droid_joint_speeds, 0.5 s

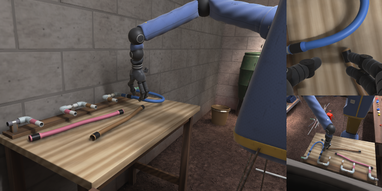R joints 110 20 -124 96 -73 2 -12, 844 -159 89, 17 -25 -95, -98 8 -19, 51, tips 0 -37 176, 15 36 178, -15 36 178. Torso joints 624. Base. Camera -26 760 395, 65 -72 -24, -74 -67 4

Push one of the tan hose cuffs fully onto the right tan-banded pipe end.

[0.08, -0.33, -0.29, -0.07, -0.02, 0.27, -0.61, 0.67, 0.000, 0.000, 0.000, 0.000, 0.000, 0.000, 0.000, 0.000, 0.000, -0.001, 0.000, 0.000, 0.000]
